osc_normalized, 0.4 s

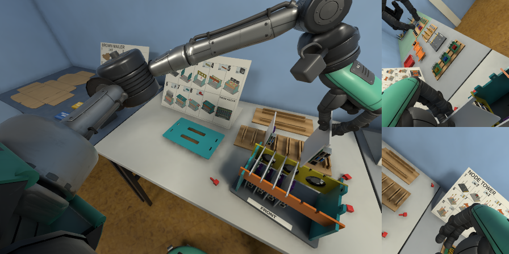R 380 -356 1129, 0 0 -100, 100 1 0, 12, tips 15 34 125, 24 60 126, 6 61 125, -10 40 66, -21 39 60. L 460 -102 1061, 18 -4 -98, 15 99 -1, 0, tips 15 -41 124, 23 -54 125, 6 -54 125, -10 -42 56, -22 -41 51. Base. Head 28 37. Camera 136 40 1290, 62 37 -69, 46 -88 -6

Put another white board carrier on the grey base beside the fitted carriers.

[0.000, 0.000, 0.000, 0.000, 0.000, 0.000, 0.75, 0.000, 0.000, 0.000, 0.000, 0.000, 0.000, 0.000, 0.000, 0.000, 0.000, 0.000, 0.000, 0.000, 0.000, 0.000, -0.301, -0.076, -0.096, -0.035, -0.004, -0.069, 1.00, 0.000, 0.000, 0.000, 0.000, 0.000, 0.000, 0.000, 0.000, 0.000, 0.000, 0.000, 0.000, 0.000, 0.000, 0.000, 0.000, 0.000, 0.000, 0.000, 0.000]
